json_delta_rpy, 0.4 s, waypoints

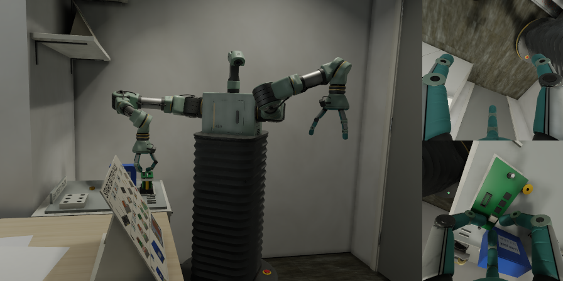R 350 -325 99, -1 0 -100, 54 -84 -1, 25, tips 0 -21 132, 18 11 132, -18 10 133. L 330 501 334, 0 0 -100, 0 -100 0, 142, tips 0 82 147, 71 -41 147, -71 -41 147. Base. Camera 1740 537 470, -93 -35 -13, -36 93 3

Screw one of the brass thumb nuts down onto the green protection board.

{"right": {"position": {"x": 0.6, "y": -0.3, "z": 8.0}, "thumb": {"thumb_x": 0.0, "thumb_y": 0.1, "thumb_z": 0.0}, "index": {"index_x": -0.1, "index_y": -0.1, "index_z": 0.0}, "middle": {"middle_x": -0.1, "middle_y": 0.2, "middle_z": -0.1}}, "left": {"position": {"x": -0.6, "y": -0.5, "z": 0.4}, "rotation": {"roll": -0.1, "pitch": 0.0, "yaw": 0.0}}, "base": {"forward": -0.4, "left": -0.4, "turn_left": 0.0}}
